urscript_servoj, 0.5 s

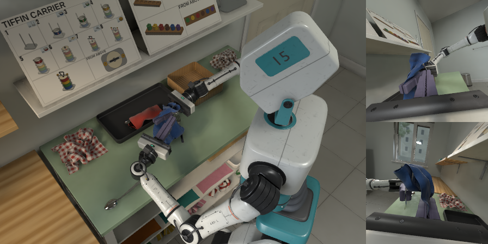R joints 76 51 -98 100 22 20 -129, 543 -17 944, 37 92 -9, 93 -37 2, 3. L joints 30 16 -24 82 -58 71 -82, 478 -35 963, -6 -98 18, -100 5 -6, 2. Torso joints 289. Base. Camera 51 764 1942, 29 -61 -74, -90 -43 0
servoj([1.3221, 0.8824, -1.7097, 1.7416, 0.3855, 0.3483, -2.2525]) # right
rq_move(249) # right
servoj([0.5197, 0.2709, -0.4155, 1.4307, -1.0169, 1.2379, -1.4343]) # left
rq_move(252) # left
set_torso([0.289])
set_base([0.000, 0.000, 0.0000])

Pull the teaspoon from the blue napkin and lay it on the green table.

servoj([1.2801, 0.8793, -1.6804, 1.7727, 0.3886, 0.3108, -2.2832]) # right
rq_move(255) # right
servoj([0.5228, 0.2683, -0.4169, 1.4283, -1.0152, 1.2430, -1.4387]) # left
rq_move(255) # left
